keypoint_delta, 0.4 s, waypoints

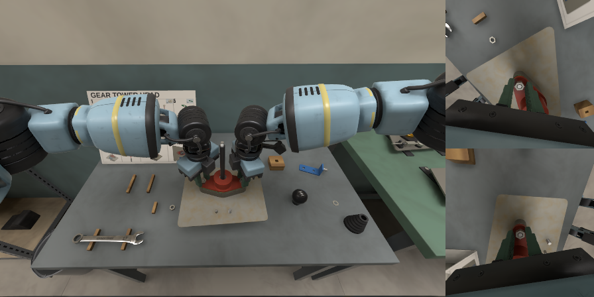R 63 441 296, -1 100 -1, 30 -1 -95, 23. L -62 440 295, 1 100 0, 65 -1 76, 24. Base. Head 0 46. Camera 1334, 0 72 70, 100 0 0

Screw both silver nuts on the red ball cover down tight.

R500500499474500488526500514 L501500500474500511524500490 B500501500
